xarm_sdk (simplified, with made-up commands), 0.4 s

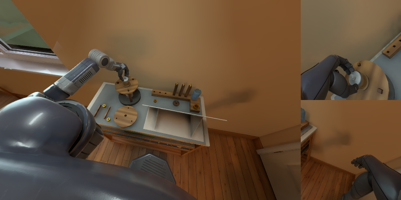R 392 -571 301, 0 0 -100, 100 0 0, 96, tips 15 -12 123, 21 106 124, 4 106 125, -13 107 122, -28 104 102. L 514 402 245, 0 -2 -100, -100 -4 0, 33, tips 15 -23 125, 24 -71 126, 6 -71 125, -10 -40 65, -22 -39 59. Base. Head 23 55. Camera 99 28 724, 53 23 -82, 39 -92 0
right.set_servo_cartesian([392.1, -571.4, 300.9, -179.9, -0.1, 90.0])
right.set_gripper_position(850)
right.move_thumb(15.0, -12.0, 123.1)
right.move_index(21.1, 105.6, 124.2)
right.move_middle(3.9, 106.3, 125.3)
right.move_ring(-12.5, 106.7, 121.6)
right.move_little(-28.1, 104.4, 102.2)
left.set_servo_cartesian([514.3, 401.7, 245.3, -179.8, -0.9, -87.8])
left.set_gripper_position(295)
left.move_thumb(15.0, -22.9, 124.6)
left.move_index(23.5, -71.4, 125.5)
left.move_middle(6.4, -71.1, 125.5)
left.move_ring(-9.8, -40.3, 65.1)
left.move_little(-21.5, -39.0, 58.9)
base.move(0.0, 0.0, 0.0)
head.move(23.1, 54.9)

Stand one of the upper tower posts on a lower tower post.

right.set_servo_cartesian([392.0, -571.6, 301.0, -179.9, 0.0, 90.0])
left.set_servo_cartesian([540.8, 341.8, 259.7, -179.9, -0.7, -86.2])
left.set_gripper_position(283)
left.move_thumb(14.9, -23.3, 124.6)
left.move_index(23.5, -71.1, 125.5)
left.move_middle(6.3, -70.5, 124.7)
left.move_ring(-9.8, -40.8, 65.7)
left.move_little(-21.4, -39.1, 59.1)
